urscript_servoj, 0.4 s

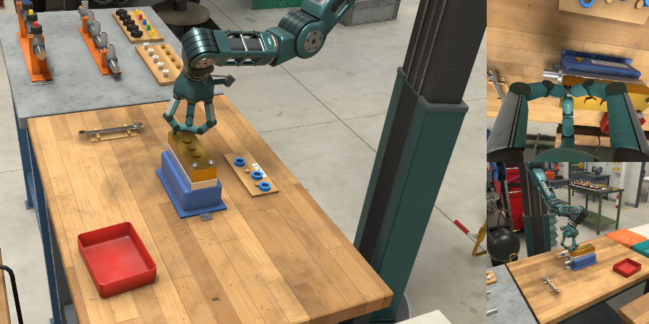R joints -28 36 64 -37 -114 -67, 529 166 118, 9 3 -100, 8 100 3, 9, tips 0 -12 137, 12 7 137, -11 6 137. Torso joints 843. Base. Camera 582 1321 807, -14 -82 -55, -99 10 9
servoj([-0.4884, 0.6253, 1.1102, -0.6523, -1.9836, -1.1678])
rq_move(239)
set_thumb([0.000, -0.012, 0.137])
set_index([0.012, 0.007, 0.137])
set_middle([-0.011, 0.006, 0.137])
set_torso([0.843])
set_base([0.000, 0.000, 0.0000])

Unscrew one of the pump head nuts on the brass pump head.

servoj([-0.5071, 0.4546, 1.3925, -0.7007, -1.6209, -1.8059])
rq_move(255)
set_thumb([0.000, -0.008, 0.134])
set_index([0.006, 0.004, 0.133])
set_middle([-0.007, 0.004, 0.133])
set_base([0.000, 0.000, 0.0002])
